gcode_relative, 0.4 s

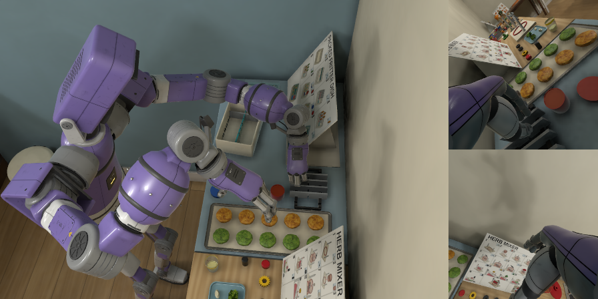R 521 -87 509, 0 0 -100, 100 0 0, 96, tips 15 -12 123, 21 106 124, 4 106 125, -13 107 122. L 557 271 82, 14 4 -99, -22 98 1, 12, tips 15 -33 124, 24 -60 126, 7 -60 125, -10 -40 66. Base. Camera 717 -549 1395, -27 53 -81, 93 36 -8

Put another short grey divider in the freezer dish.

T2 G91 G1 X23.0 Y-18.3 Z-2.5 A-0.1 B-0.7 C0.6 S11.9
